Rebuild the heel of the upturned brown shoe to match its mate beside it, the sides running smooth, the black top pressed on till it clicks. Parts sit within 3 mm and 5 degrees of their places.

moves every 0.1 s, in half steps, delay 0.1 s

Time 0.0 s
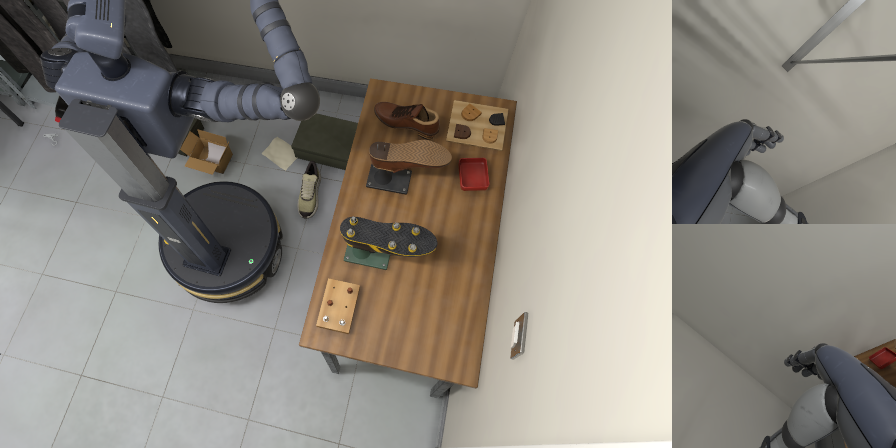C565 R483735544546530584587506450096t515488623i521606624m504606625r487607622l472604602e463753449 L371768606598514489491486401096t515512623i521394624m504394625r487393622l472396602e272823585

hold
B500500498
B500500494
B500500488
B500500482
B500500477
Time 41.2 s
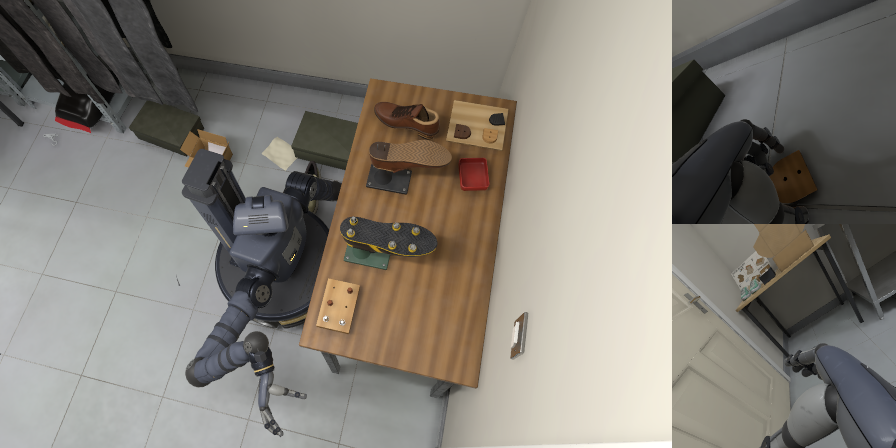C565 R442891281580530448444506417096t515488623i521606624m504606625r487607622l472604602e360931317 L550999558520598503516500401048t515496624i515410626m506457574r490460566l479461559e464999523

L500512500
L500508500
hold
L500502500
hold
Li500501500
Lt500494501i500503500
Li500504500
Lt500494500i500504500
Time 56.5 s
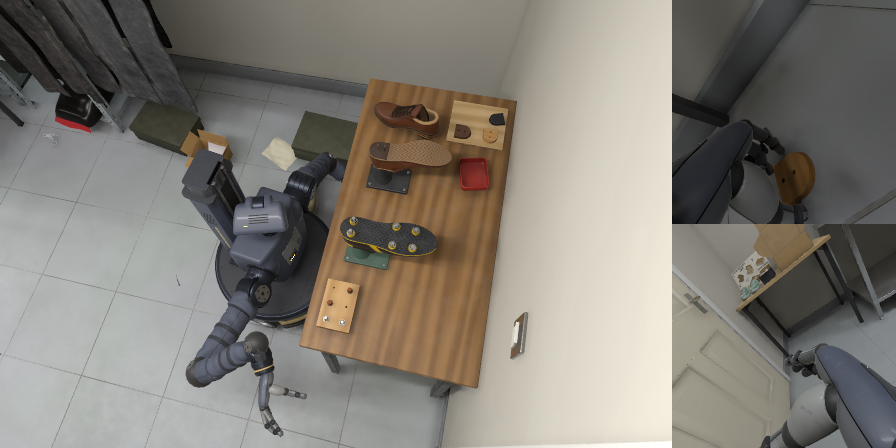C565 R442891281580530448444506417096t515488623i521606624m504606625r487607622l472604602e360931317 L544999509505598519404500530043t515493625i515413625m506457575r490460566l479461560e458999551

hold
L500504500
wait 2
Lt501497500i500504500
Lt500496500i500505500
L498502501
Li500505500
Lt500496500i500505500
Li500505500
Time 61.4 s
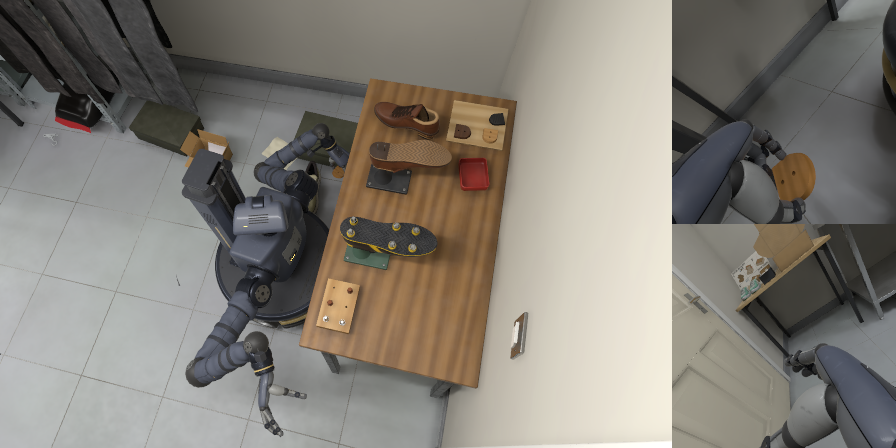C565 R442891281580530448444506417096t515488623i521606624m504606625r487607622l472604602e360931317 L471999547495600493419500559033t514487624i515422625m506457568r490459560l479459554e390999538

hold
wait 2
R500498500 L500498500
R500494500 L500494500
R500488500e502488499 L500486500e500488500
R500480500e503482497 L500480500e502480499
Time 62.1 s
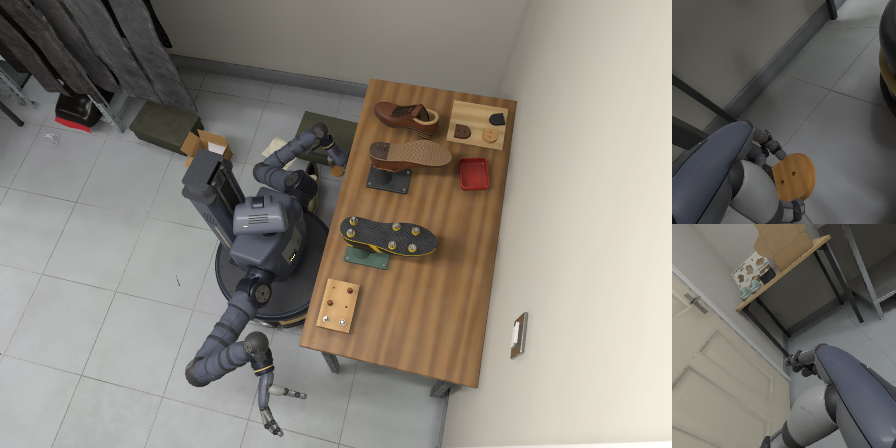C565 R442890281580530448444506417096t515488623i521606624m504606625r487607622l472604602e360930317 L470999548495600494419500559033t514487624i515422625m506457568r490458560l479460554e389999538

R500474500e502476499 L500474500e500474497
R500468500e500470500 L500470500e500468500
R500462500e500462500 L500462500e500462500
R500456500e498454501 L500456500e501458502
R500450500e497448505 L500452500e500456503
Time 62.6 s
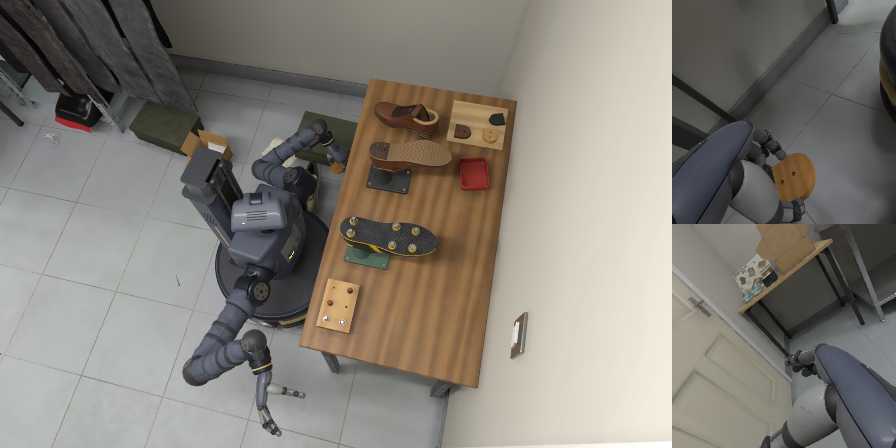C565 R442883281580530448444506417096t515488623i521606624m504606625r487607622l472604602e360922317 L470999548495600494419500559033t514487624i515422625m506457568r490458560l479460554e389991538

R500452500e497448505 L500452500e501456504
R500456500e498454501 L500454500t501494500e501458502
R500456500e500458500 L500456500e500458500
R500458500e502460499 L500460500e500458500
R500460500e500460500 L500460500e500458500
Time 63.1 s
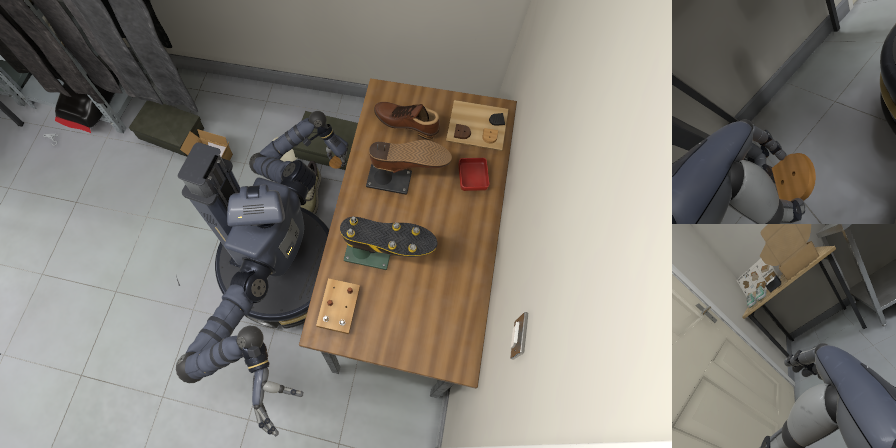C565 R442870281580530448444506417096t515488623i521606624m504606625r487607622l472604602e360909318 L470996548495600494419500559033t514487625i515422625m506457568r490458560l479460554e389979539

R500460500e500460500 L500460500e500458500
R500458500e500458500 L500458500e500458500
R500456500e500456500 L500456500e500458500
R500458500e502460499 L500458500e500458500
R501458502e500458500 L500460500e500460500
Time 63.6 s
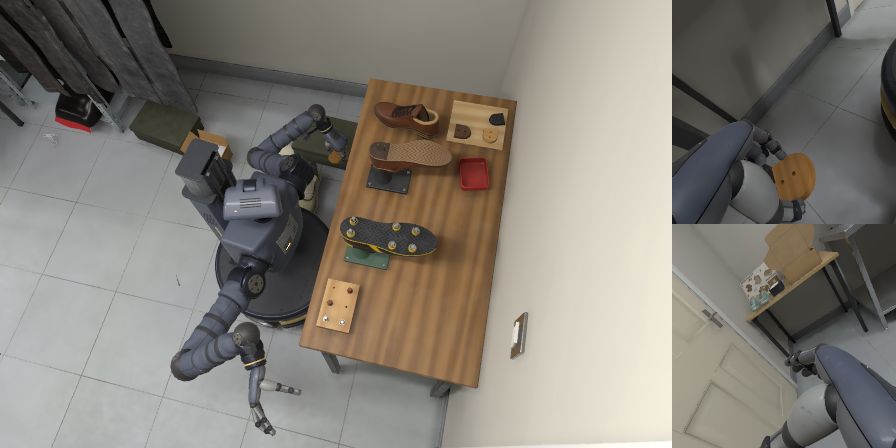C565 R442858281580530448444506417096t515488623i521606624m504606625r487607622l472604602e360897318 L470985548495600494419500559033t514487625i515422625m506457568r490458560l479460554e389967539

R501460502e500460500 L500460500e500460500
R500460500e500462500 L500460500e500460500
R500462500e500464500 L500462500e500460500
R500462500e500462500 L500462500e500462500
R500462500e500462500 L500462500e500462500
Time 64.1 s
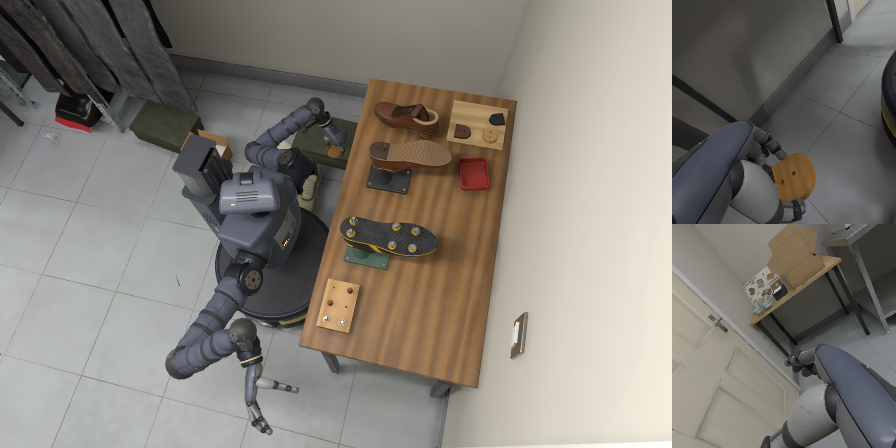C565 R442847281580530448444506417096t515488623i521606624m504606625r487607622l472604602e360886318 L470974548495600494419500559033t514487625i515422625m506457568r490458560l479460554e389956539

R500462500e500462500 L500460500e500462500
R500462500e500462500 L500460500e500460500
R500460500e500462500 L500462500e500460500
R500460500e500462500 L500462500e500462500
R500462500e500462500 L500462500e500462500
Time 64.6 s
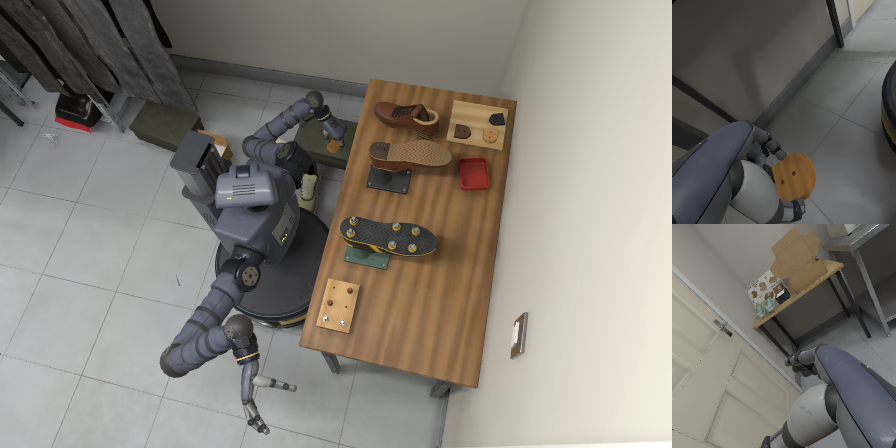C565 R442836281580530448444506417096t515488623i521606624m504606625r487607622l472604602e360875318 L470963548495600494419500559033t514487625i515422625m506457568r490458560l479460554e389945539

R500462500e500462500 L500462500e500462500
R500462500e500462500 L500462500e500462500
R500464500e500464500 L500462500e502462499
R500460500e500460500 L500460500e500460500
R500460500e502462499 L500462500e500460500
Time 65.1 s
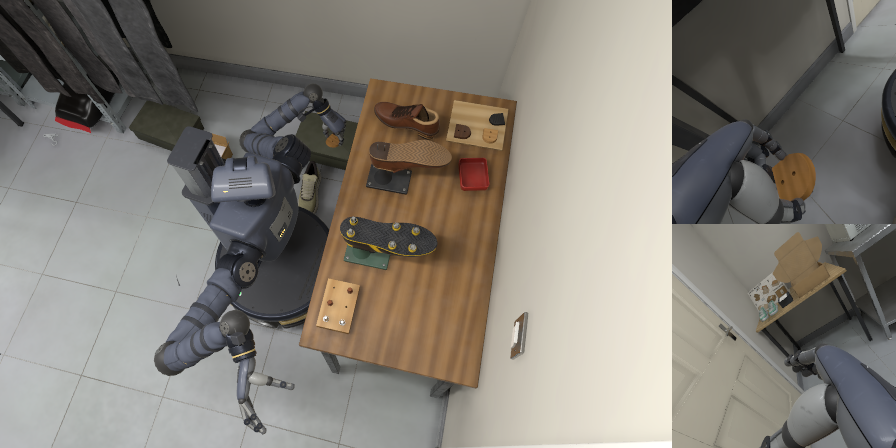C565 R442826281580530448444506417096t515488623i521606624m504606625r487607622l472604602e360865318 L470952548495600494419500559033t514487625i515422625m506457568r490458560l479460554e389935539

R500460500e500462500 L500462500e500460500
R500460500e500460500 L500460500e500460500
R500460500e500460500 L500460500e500460500
R500462500e500462500 L500462500e500462500
R500464500e500464500 L500462500e500462500
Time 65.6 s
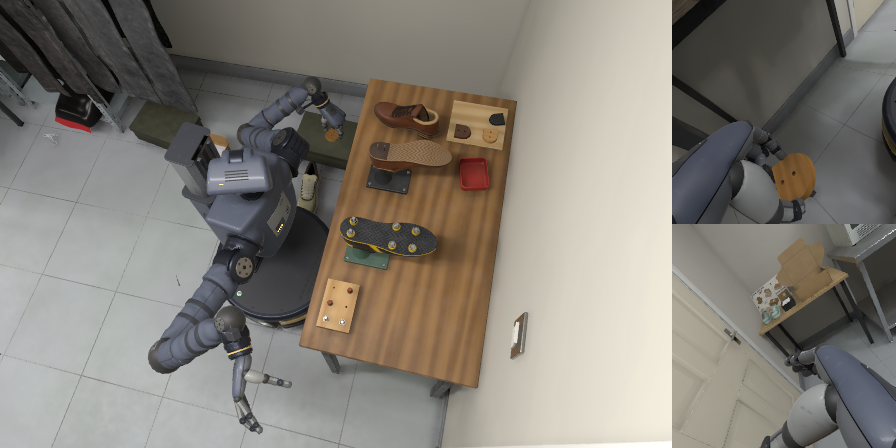C565 R442815281580530448444506417096t515488623i521606624m504606625r487607622l472604602e360854318 L470941548495600494419500559033t514487625i515422625m506457568r490458560l479460554e389924539

R500462500e500462500 L500462500e500462500
R500462500e500462500 L500462500e500462500
R500460500e500462500 L500462500e500462500
R500462500e500462500 L500462500e500462500
R500464500e502464499 L500462500e502462499
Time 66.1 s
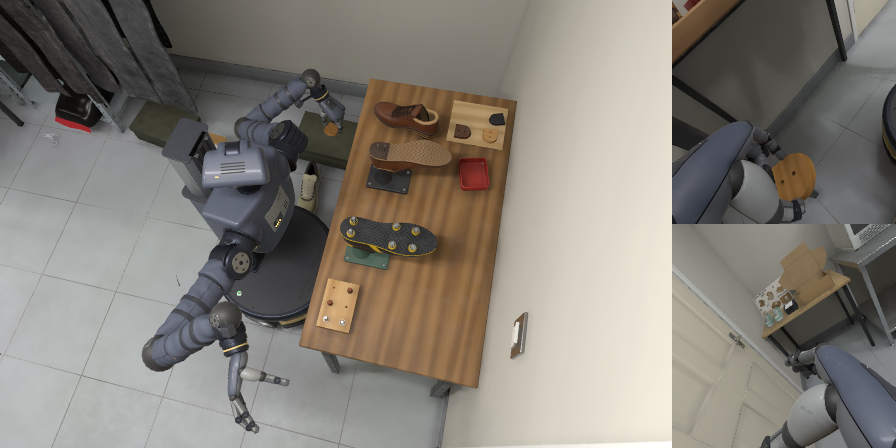C565 R442804281580530448444506417096t515488623i521606624m504606625r487607622l472604602e360843318 L470931548495600494419500559033t514487625i515422625m506457568r490458560l479460554e389914539

R500464500e502466496 L500464500e500462497
R500468500e503472495 L500468500e499462496
R500474500e503478495 L500474500e499468496
R500480500e503482497 L500480500e500478497
R500488500e500488500 L501486502e500488500
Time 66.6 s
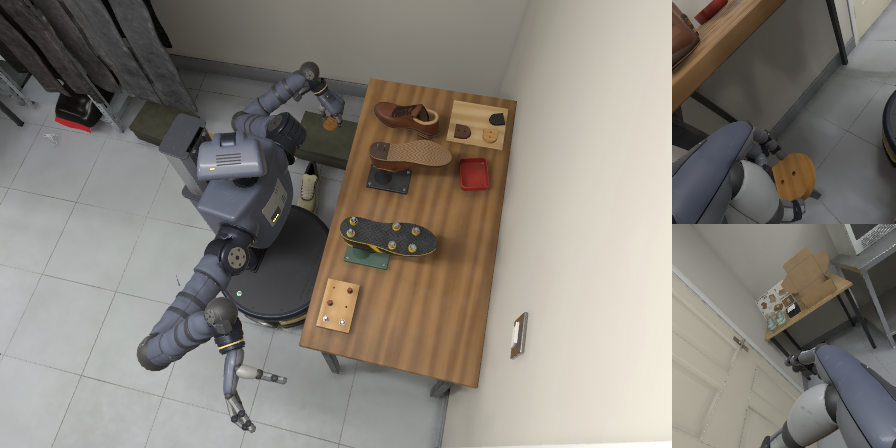C565 R442795281580529448444506417096t515488623i521606624m504606625r487607622l472604602e360835317 L470922548495600494419500559033t514487625i515422625m506457568r490458560l479460554e389903538

R500494500e500494500
hold
hold
hold
R498494501 L500494500
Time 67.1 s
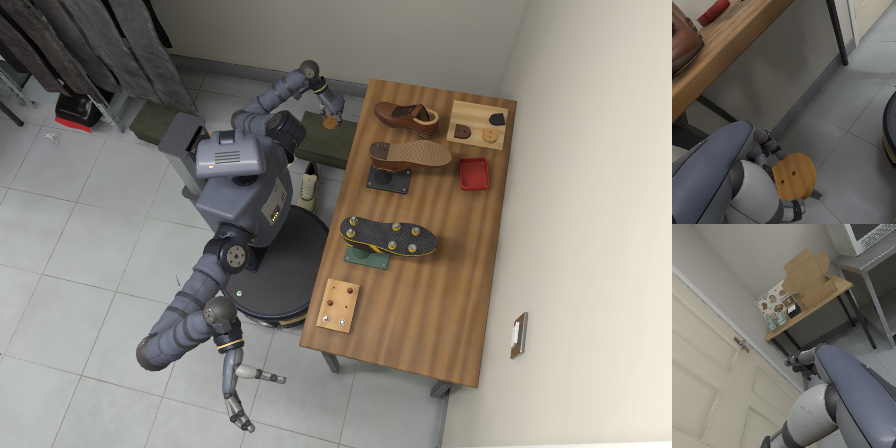C565 R442794281580530448444506417096t515488623i521606624m504606625r487607622l472604602e361834316 L470920548495600494419500559033t514487625i515422625m506457568r490458560l479460554e389902538

R498488501e498486501 L500488500e500488500
R500478500e500478500 L498480501e499478498
R500470500e502472499 L500472500e499470498
R500464500e502464499 L500462500e500464500
R500454500e498454501 L500454500e500456503
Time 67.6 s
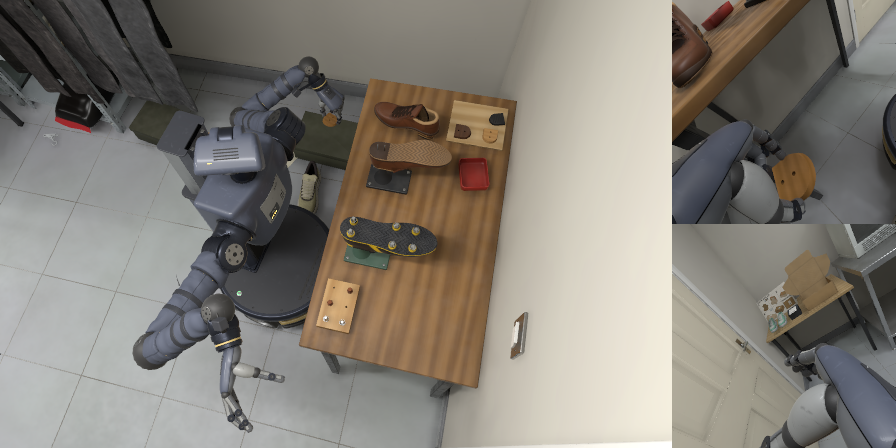C565 R442788281580530448444506417096t515488623i521606624m504606625r487607622l472604602e360829317 L470915548495600494419500559033t514487625i515422625m506457568r490458560l479460554e389898538

R500448500e497444505 L500448500e501454504
R501448502e495444507 L500448500e501454504
R501452502e498452501 L500454500e500456503
R500458500e500460500 L500458500e500458500
R499460498e500460500 L500460500e499460498
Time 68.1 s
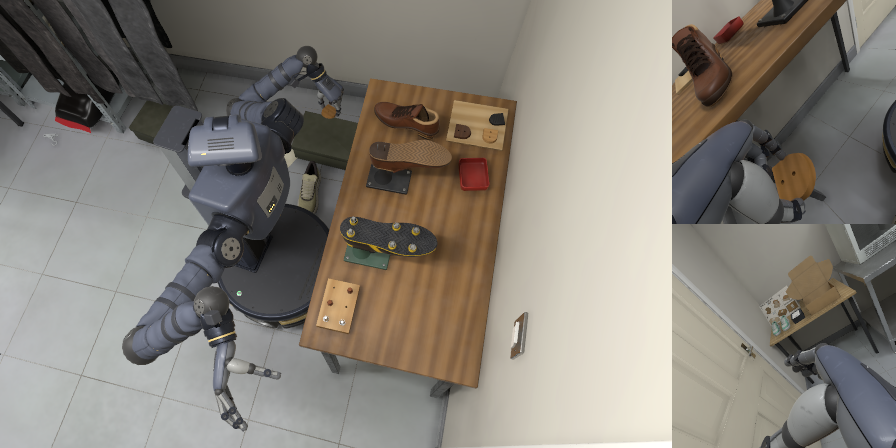C565 R442775281580530448444506417096t515488623i521606624m504606625r487607622l472604602e360815318 L470902548495600494419500559033t514487625i515422625m506457568r490458560l479460554e389885539

R500458500e500458500 L500458500e500460500
R500460500e502462499 L500460500e499460498
R500460500e502460499 L500460500e500458500
R500458500e500456500 L500458500e500458500
R500454500e498454501 L500454500e500456500
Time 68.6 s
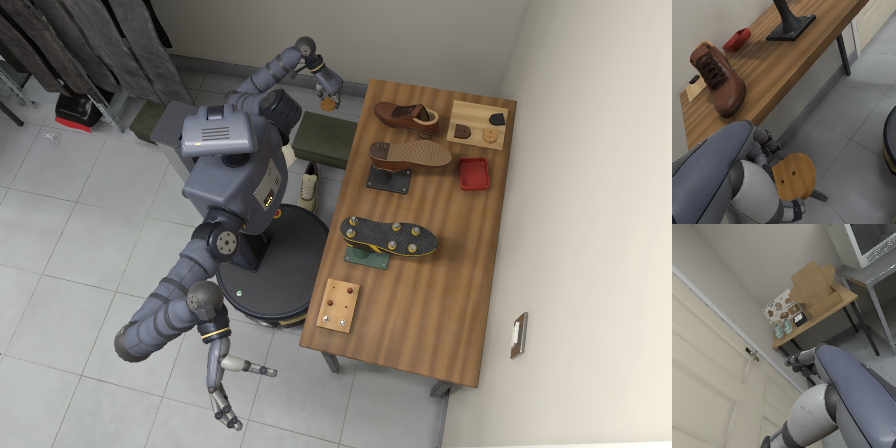C565 R442764281580530448444506417096t515488623i521606624m504606625r487607622l472604602e360804318 L470890548495600494419500559033t514487625i515422625m506457568r490458560l479460554e389874539

R500454500e500454500 L500454500e500456500
R500456500e500456500 L500456500e500456500
R500456500e500458500 L500458500e500456500
R500456500e500458500 L500458500e500458500
R500458500e500458500 L498458501e500458500
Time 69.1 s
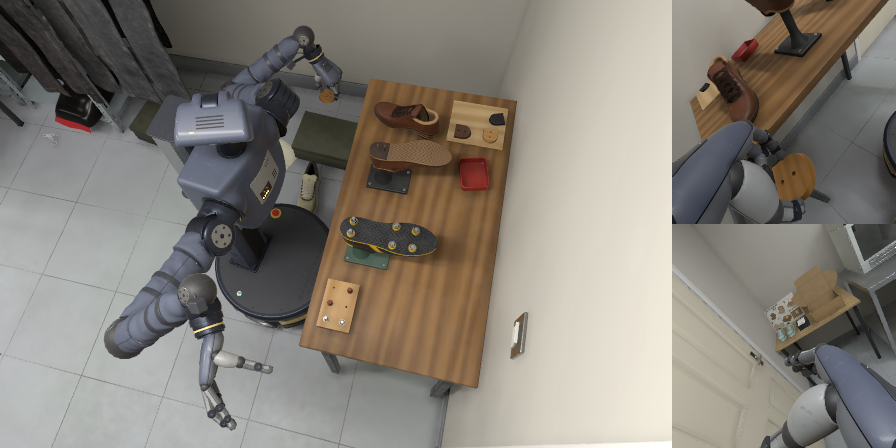C565 R442751281580529448444506417096t515488623i521606624m504606625r487607622l472604602e360792318 L470878548495600494419500559033t514487625i515422625m506457568r490458560l479460554e389862539

R500460500e500460500 L500458500e500458500
R500458500e500458500 L500458500e500458500
R500458500e500458500 L500458500e500458500
R500460500e502460499 L500460500e499458498
R501460502e502460499 L500458500e500458500
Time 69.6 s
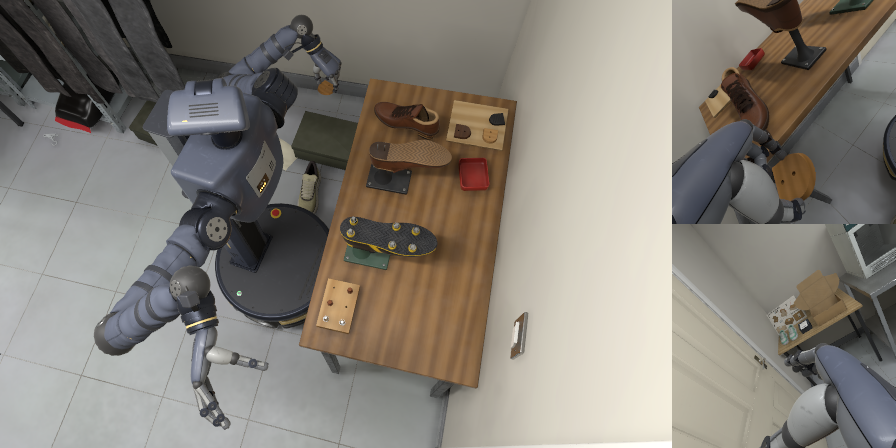C565 R442740281580530448444506417096t515488623i521606624m504606625r487607622l472604602e360780318 L470866548495600494419500559033t514487625i515422625m506457568r490458560l479460554e389850539

R500460500e502460499 L500460500e500460500
R500462500e502464499 L500462500e499462498
R500468500e503472495 L500468500e499464496
R500476500e505480493 L500476500e499470496
R500486500e502488496 L500486500e499482496
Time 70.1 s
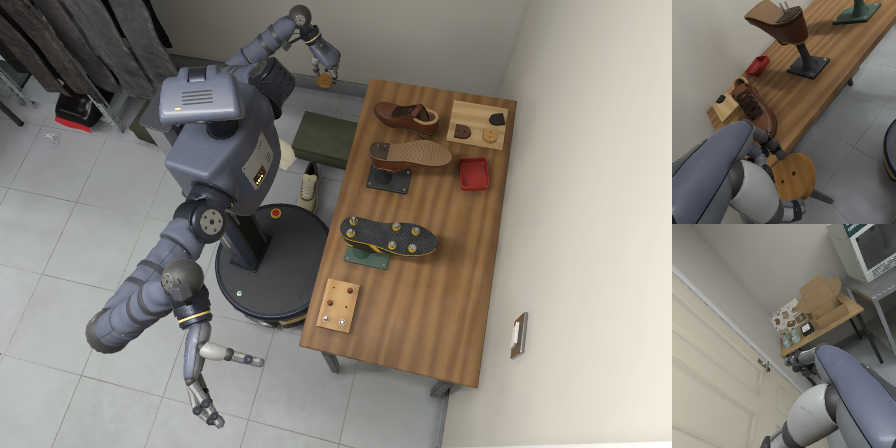C565 R442730281580530448444506417096t515488623i521606624m504606625r487607622l472604602e360770317 L470857548495600494419500559033t514487625i515422625m506457568r490458560l479460554e389839538

Le500494500
hold
hold
hold
hold
L506502492
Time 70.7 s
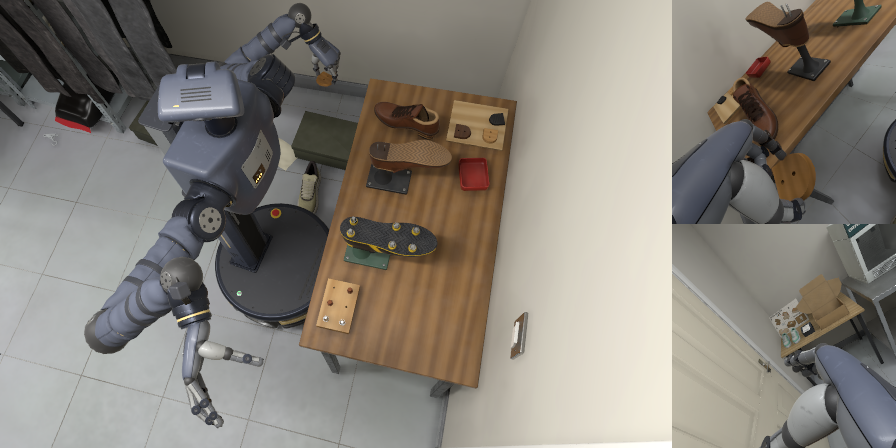C565 R442729281580529448444506417096t515488623i521606624m504606625r487607622l472604602e360769317 L470856548495600494419500559033t514487625i515422625m506457568r490458560l479460554e389837538

L514504485
L524506476500502500500
L534510466500504500500
L547512454502506499500
L558512445502508499500
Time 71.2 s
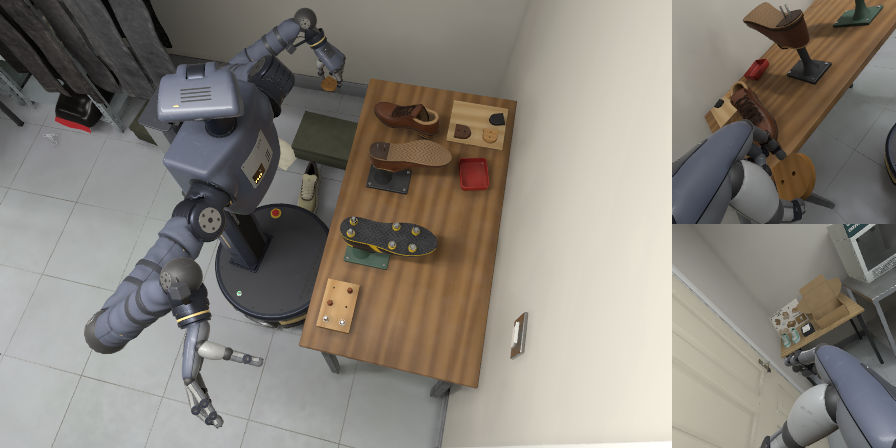C565 R442729281580530448444506417096t515488623i521606624m504606625r487607622l472604602e360769317 L475857543495600494420500560033t514487625i515422625m506457568r490458560l479460554e392839539

L568510435502512496500
L577508430502516496500
L581500432503518497500
L583494434503520495500
L583484436503522495500e608504536
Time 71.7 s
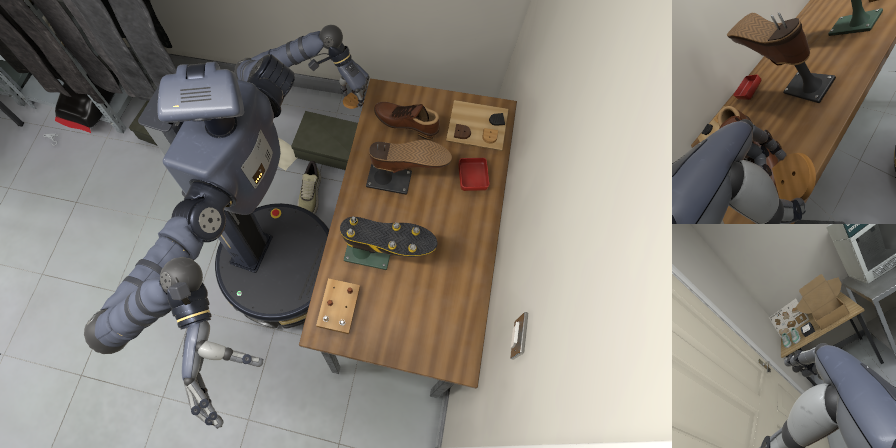C565 R442729281580530448444506417096t515488623i521606624m504606625r487607622l472604602e360769317 L494860526496600497428499570033t514487625i515422625m506457568r490458560l479460554e409843547

L582474439503526495500
L582462445502530493500
L579452450503532492500
L570440455503536492500
L561430458502540490500
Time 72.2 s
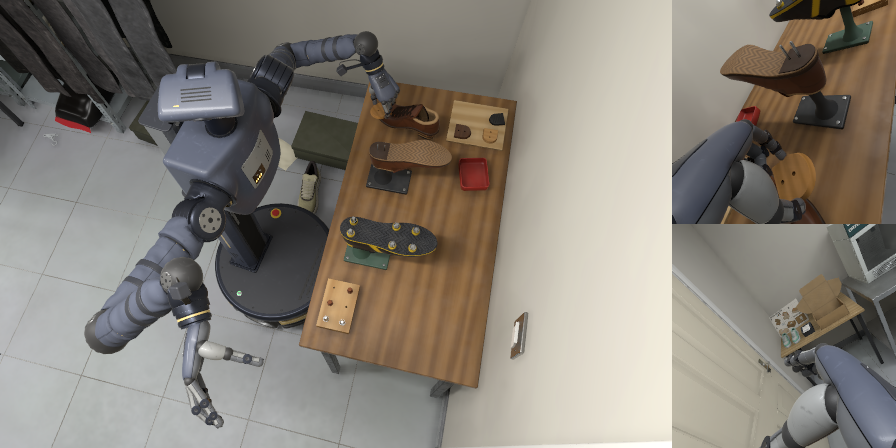C565 R442729281580530448444506417096t515488623i521606624m504606625r487607622l472604602e360769317 L517852510501600501449499586033t514487625i515422625m506457568r490458560l479460554e442838558

L550422457501542489500
L539418456501544489500
L519420449501546489500
L503426439501546489500
L487444430499542490500
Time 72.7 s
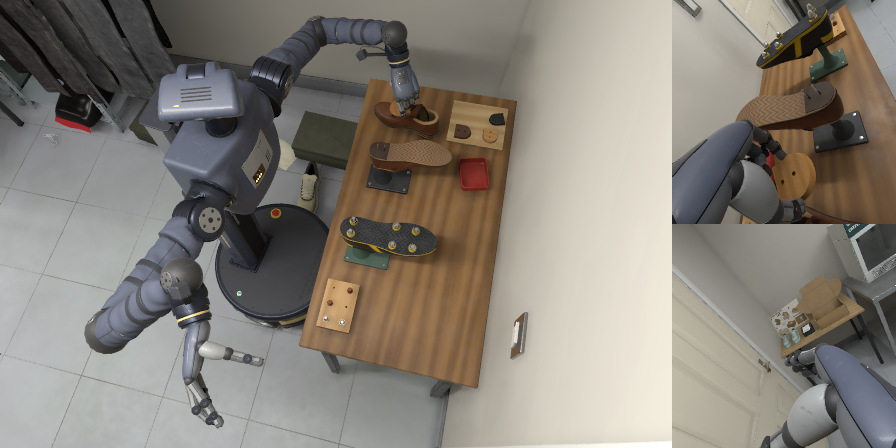C565 R442729281580530448444506417096t515488623i521606624m504606625r487607622l472604602e360769317 L529831497510599502487499599033t514487625i515422625m506457568r490458560l479460554e469817564

L476464426498536491500e546466486
L465482417496530493500e551520464
L460496408496524495500
L461508412497518497500
L466514424497512497500
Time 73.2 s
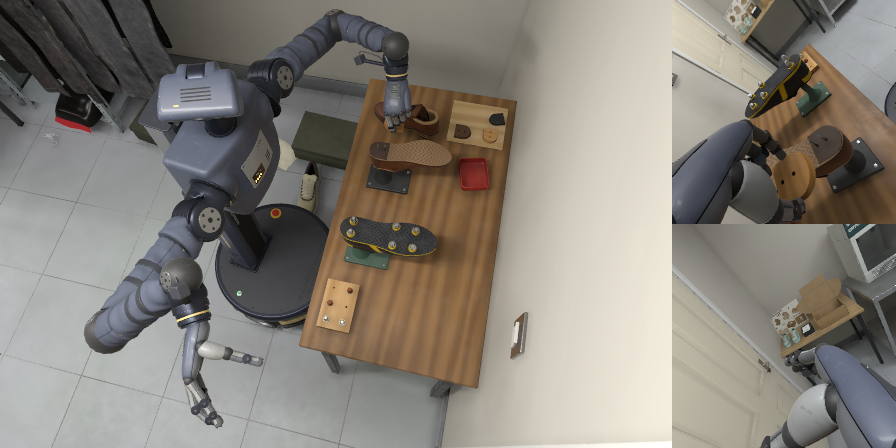C565 R442729281580530448444506417096t515488623i521606624m504606625r487607622l472604602e360768317 L523823476518598497519499598033t514487625i515422625m506457568r490458560l479460554e483811558

L473514444
L481510463497502500500
L490506479
L495504491
L497500497
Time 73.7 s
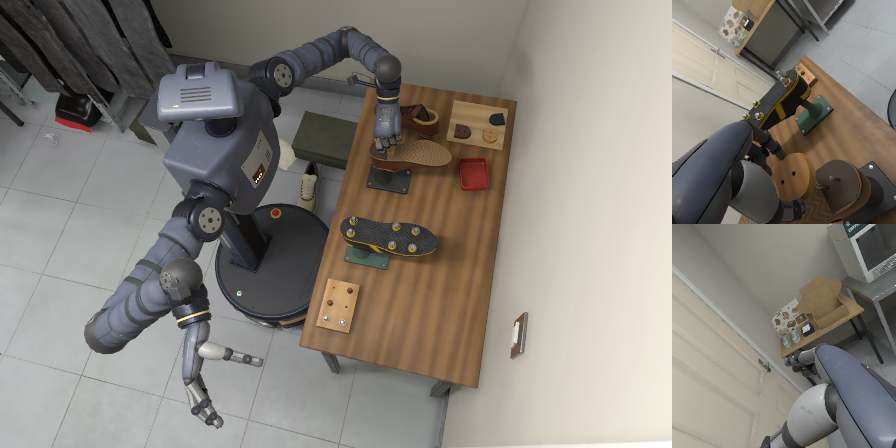C565 R442729281580530448444506417096t515488623i521606624m504606625r487607622l472604602e360769317 L517826462519598495525500597033t514487625i515422625m506457568r490458560l479460554e490817549

L499500498
hold
hold
L494502511
L486506520501500502500
L483510523
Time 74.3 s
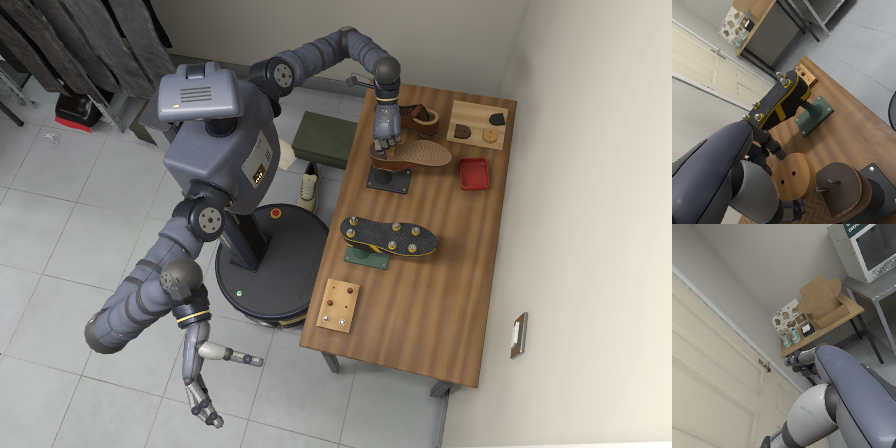C565 R442729281580530448444506417096t515488623i521606624m504606625r487607622l472604602e360769317 L516826462519598495524500597033t514487625i515422625m506457568r490458560l479460554e489817550

L484512522501500502500
L490514516
L495514510
L497514503
L498512501
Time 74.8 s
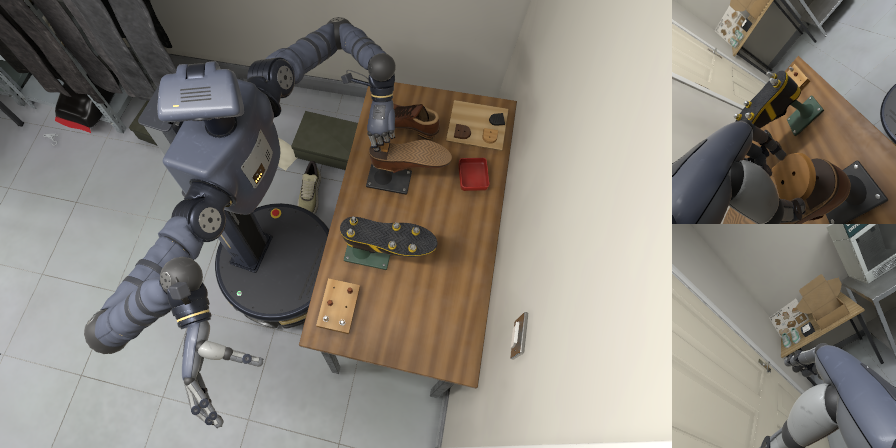C565 R442729281580530448444506417096t515488623i521606624m504606625r487607622l472604602e360769317 L512830467517598496524500597033t514487625i515422625m506457568r490458560l479460554e483815556

L500510500
L500510500
L500512500
L500514500
L500516500
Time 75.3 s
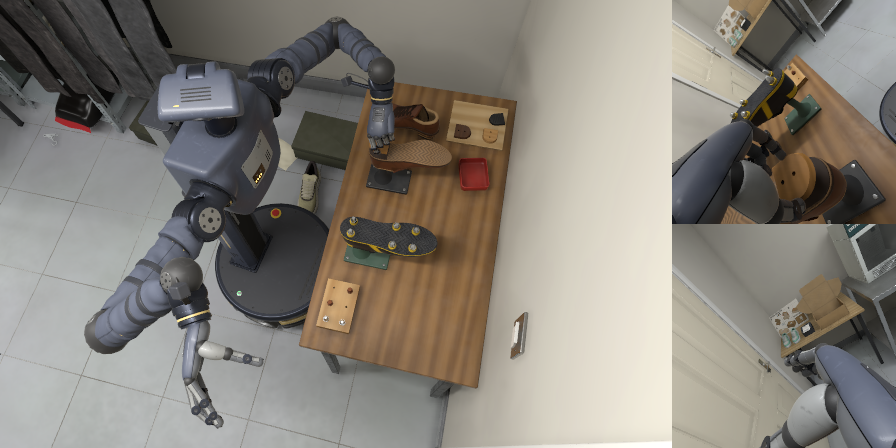C565 R442729281580530448444506417096t515488623i521606624m504606625r487607622l472604602e360769317 L512833467518598496524500597033t514487625i515422625m506457568r490458560l479460554e482815557

L500520500
L500522500
L500522500
L500518500
L500514500
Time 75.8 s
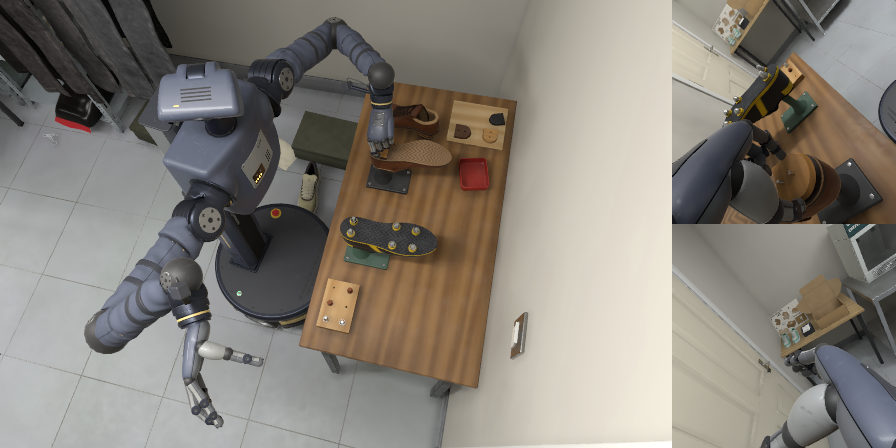C565 R442729281580530448444506417096t515488623i521606624m504606625r487607622l472604602e360769317 L512839467517598496524500597033t515487625i515422625m506457568r490458560l479460554e480816558

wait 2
L500500500
hold
Lt501495500i501504500
Lt500498500i500501500
Lt500501500i500499500
Lt500502500i500498500
Lt500504500i500497500
Lt500505500i500496500
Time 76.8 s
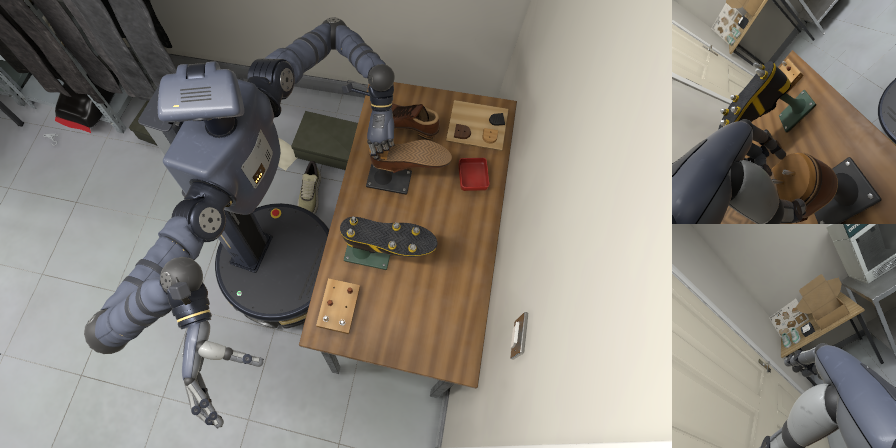C565 R442729281580530448444506417096t515488623i521606624m504606625r487607622l472604602e360769317 L512841467518598496524500597035t515489625i515420625m506457568r490458560l479460554e479817558

Lt500503500i500495500m500500503r500500502l500500502
Lm500500505r500500503l500502503
L500498500m500500505
L500488500r499500502l500501503
L501476502m500500502r499500502
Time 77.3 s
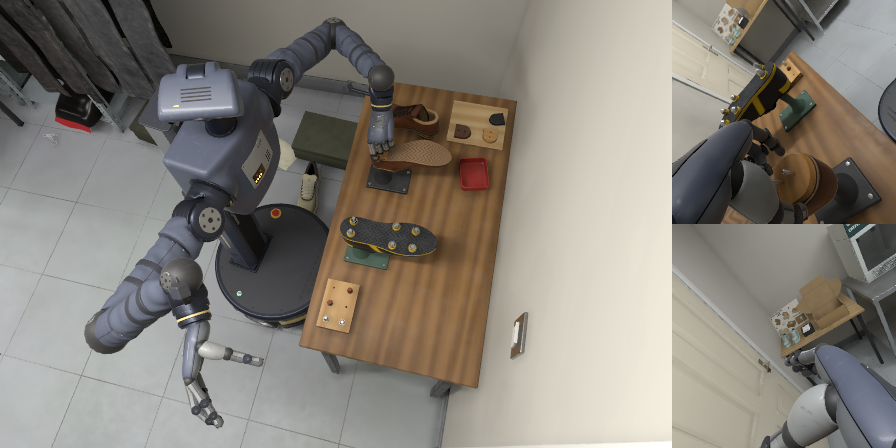C565 R442729281580530448444506417096t515488623i521606624m504606625r487607622l472604602e360769317 L512840467518598496524500597042t515493625i515415625m506457572r490458562l479461557e479817558

L508464506
L516458510500496500500l501500501
L525464513500476503500r500501501
L533474517501456504500
L541484523500444506500
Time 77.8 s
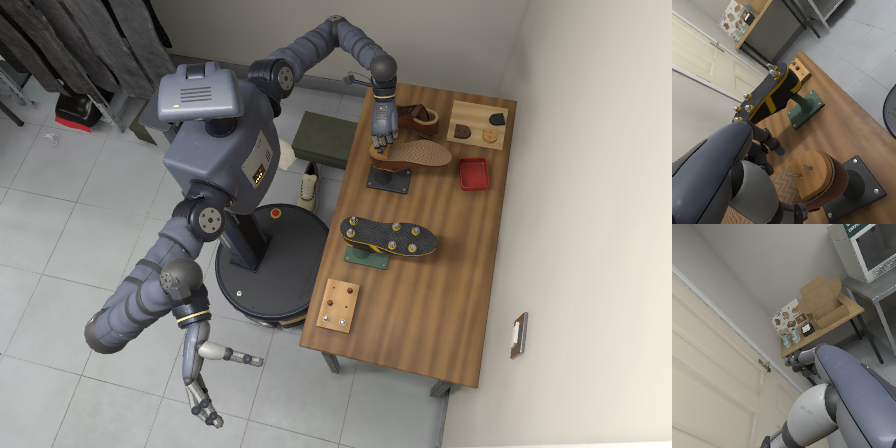C565 R442729281580530448444506417096t515488623i521606624m504606625r487607622l472604602e360769317 L516831469517598497517500599042t515493625i515415625m506457574r490459565l479461559e481813558

L548490528500438506500r500501501
L552496529500436506500
L555500529498434504500
L556506531497434505500e495498504
L556510531497436505500
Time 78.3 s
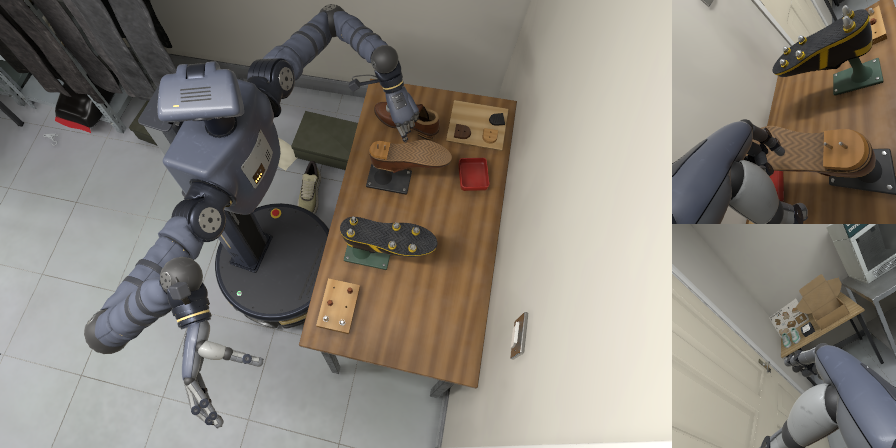C565 R442729281580530448444506417096t515488623i521606624m504606625r487607622l472604602e360769317 L528829476511599505460500592042t515493625i515415625m506457574r490460566l479461559e479807562

L556514531497436503500
L556516531497434503500
L556518531495434504500
L557520532496436501500
L556524534496436501500
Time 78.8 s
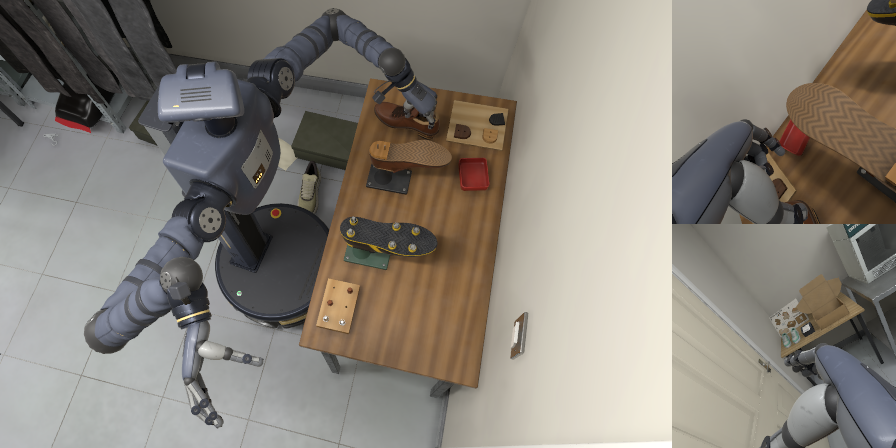C565 R442729281580530448444506417096t515488623i521606624m504606625r487607622l472604602e360768317 L544833485503600505414500551042t515493625i515415625m506457574r490460566l479461559e481811560

L554526532496436501500
L556530531496436501500
L556532531494436500500
L553534531494436500500
L550538531496436498500
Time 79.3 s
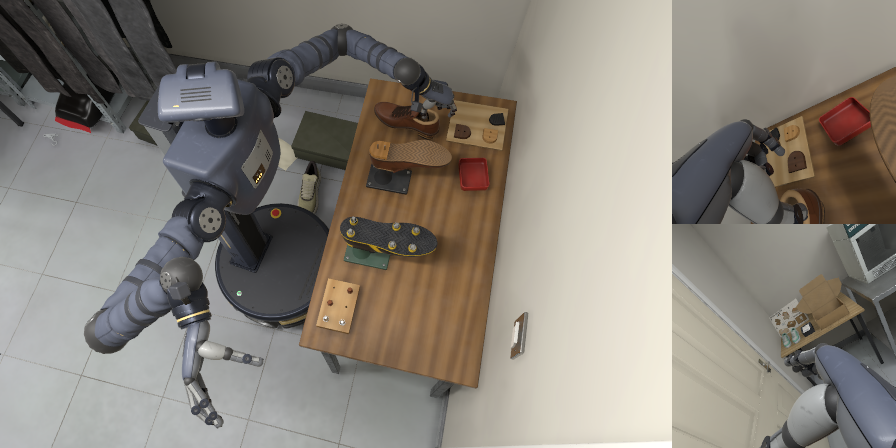C565 R442729281580530448444506417096t515488623i521606624m504606625r487607622l472604602e360768317 L559840494500600499400500492042t515493625i515415625m506457574r490460566l479461559e486819552

L549540529497434497500
L548542528497434497500
L546546526496436495500
L545550525496436495500
L541556523497436497500
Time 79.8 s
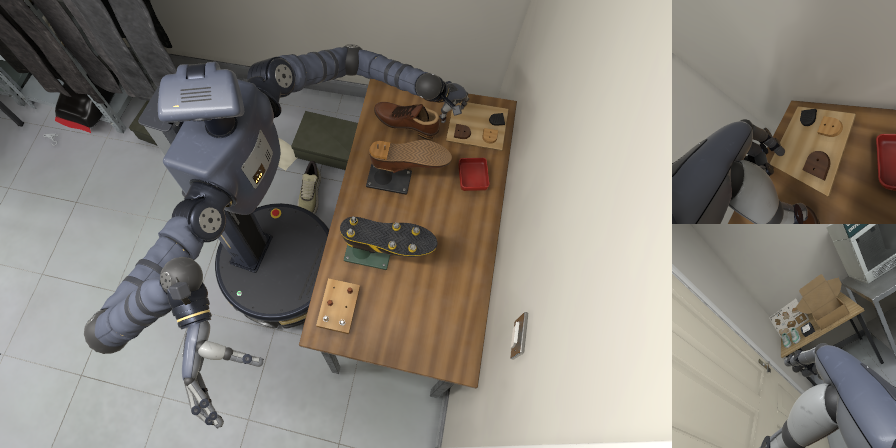C565 R442729281580530448444506417096t515488623i521606624m504606625r487607622l472604602e360768317 L573851503504600495423500436042t515493625i515415625m506457574r490460566l479461559e493828539

L535560520497438497500
L527558513498444494500
L519556510499452496500
L512552505500468497500
L507546502502486499500
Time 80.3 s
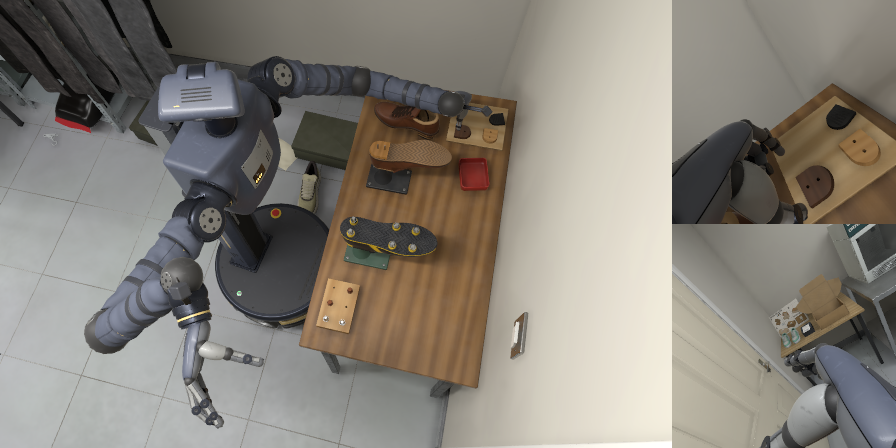C565 R442729281580530448444506417096t515488623i521606624m504606625r487607622l472604602e360768317 L582867508510599496468499405042t515493625i515415625m506457574r490460566l479461559e499834523

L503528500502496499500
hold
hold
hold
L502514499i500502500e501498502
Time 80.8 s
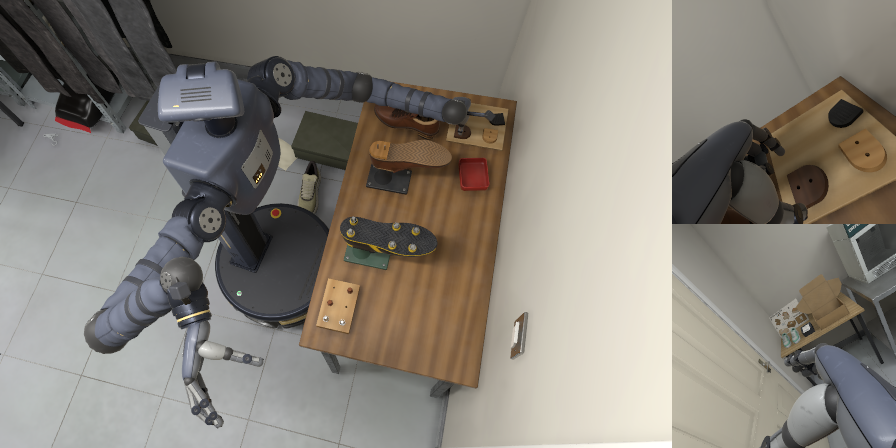C565 R442729281580530448444506417096t515488623i521606624m504606625r487607622l472604602e360768317 L583873508511599498475500403042t515493625i515415625m506457574r490460566l479461559e499836520

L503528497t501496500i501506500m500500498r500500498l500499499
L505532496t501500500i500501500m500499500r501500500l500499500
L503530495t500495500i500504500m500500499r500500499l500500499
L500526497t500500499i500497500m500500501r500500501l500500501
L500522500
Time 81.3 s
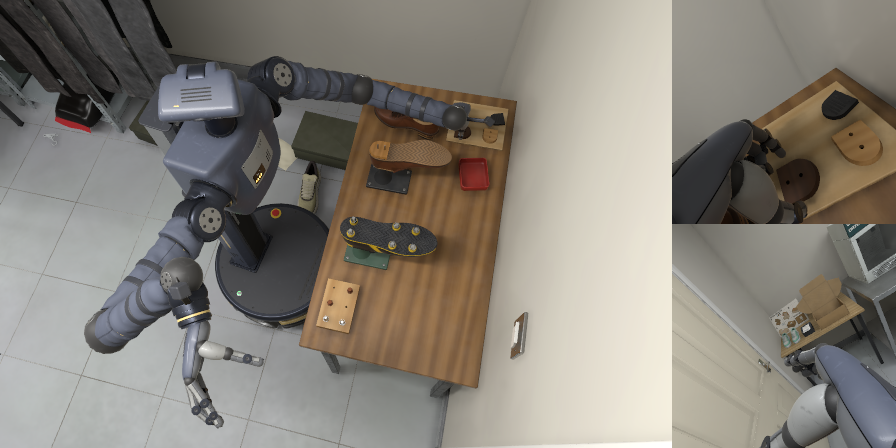C565 R442729281580530448444506417096t515488623i521606624m504606625r487607622l472604602e360768317 L584880507511599498475500403037t515489625i515419625m506456573r490460565l479461559e499837519

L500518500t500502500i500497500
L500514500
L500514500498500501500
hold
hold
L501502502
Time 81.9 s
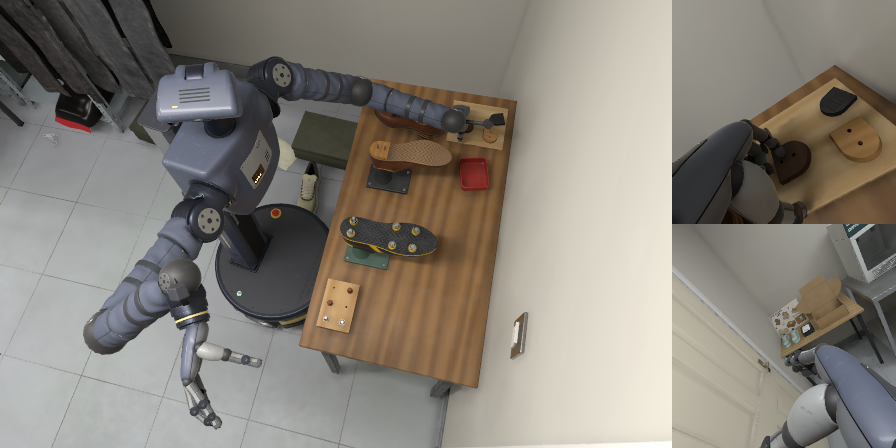C565 R441729281580529448444506417096t515488623i521606624m504606625r487607622l472604602e360769317 L584882507512599498475502403039t515491624i515416625m506456574r490460566l478461560e498838518

L500488503
L502468506i500499500
L502450509
L506448519
L508460528
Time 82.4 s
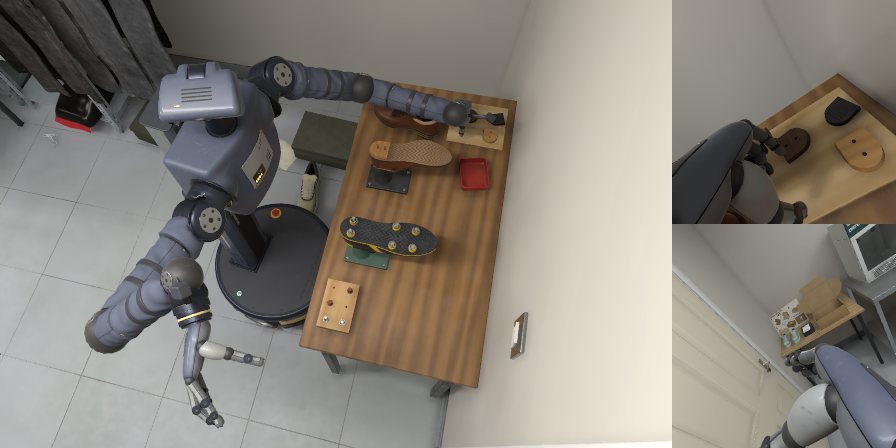C565 R442729281580530448444506417096t515488623i521606624m504606625r487607622l472604602e360768317 L584875509511599497475500403040t515491624i515415625m506456574r490460566l478461560e499836520

L508488525i500501500
L504514517
L502516509
hold
L500498500499500498500
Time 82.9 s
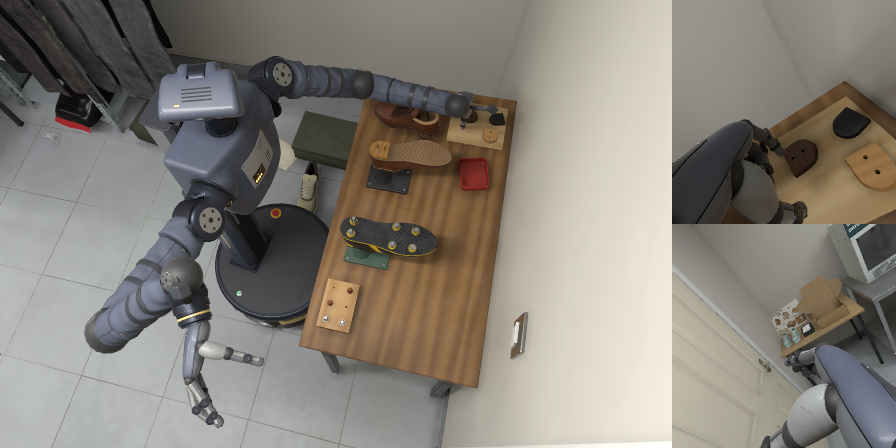C565 R442729281580530448444506417096t515488623i521606624m504606625r487607622l472604602e360768317 L586873514511599497475500403040t515491624i515416625m506456574r490460566l478461560e499834522

hold
hold
L501492502
L504484507500498500500
L510482518500494500500
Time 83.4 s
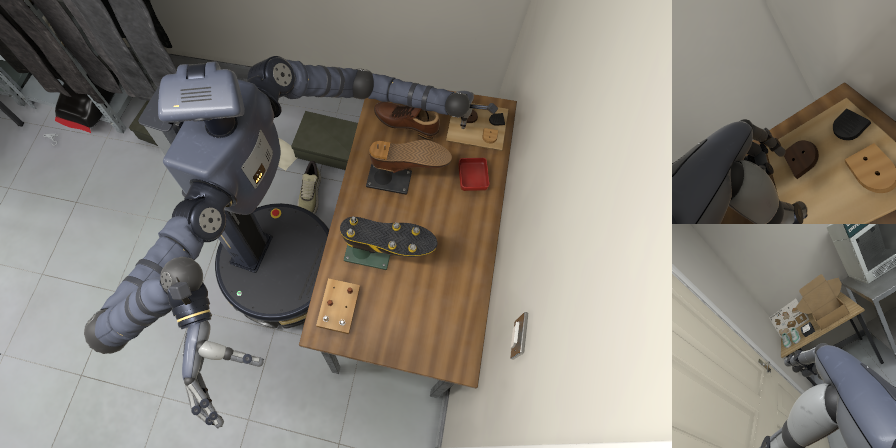C565 R442729281580530448444506417096t515488623i521606624m504606625r487607622l472604602e360768317 L586872514511599497475500403040t515491624i515416625m506456574r490460566l478461560e499834522

L514486528500490500500
L516498534500486500500
L517508535502486499500
L512516524502490499500
L505518512500494500500
